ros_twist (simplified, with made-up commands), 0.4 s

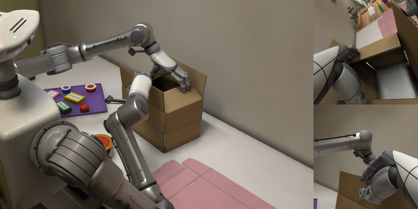R 550 89 276, 40 70 -59, 73 14 66, 17, tips 16 34 134, 25 67 135, 6 67 135, -12 68 131. L 718 88 201, 3 -1 -100, -24 97 -1, 104, tips 6 40 114, 24 -138 115, 6 -142 113, -12 -140 111. Base. Camera -316 -870 1046, 60 58 -55, 70 -71 1

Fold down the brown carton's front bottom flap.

right_twist: {linear: {x: 0.020, y: 0.008, z: -0.007}, angular: {x: 0.02, y: -0.06, z: -0.11}}
right_gripper: {position: 0.017}
right_thumb: {thumb_x: 0.000, thumb_y: 0.000, thumb_z: 0.000}
right_index: {index_x: 0.000, index_y: 0.000, index_z: 0.000}
right_middle: {middle_x: 0.000, middle_y: 0.000, middle_z: 0.000}
right_ring: {ring_x: 0.000, ring_y: 0.000, ring_z: 0.000}
left_twist: {linear: {x: 0.002, y: -0.001, z: 0.034}, angular: {x: 0.00, y: 0.00, z: 0.00}}
left_gripper: {position: 0.104}
left_thumb: {thumb_x: 0.000, thumb_y: 0.000, thumb_z: 0.000}
left_index: {index_x: 0.000, index_y: 0.000, index_z: 0.000}
left_middle: {middle_x: 0.000, middle_y: 0.000, middle_z: 0.000}
left_ring: {ring_x: 0.000, ring_y: 0.000, ring_z: 0.000}
cmd_vel: {linear: {x: 0.000, y: 0.000}, angular: {z: -0.002}}
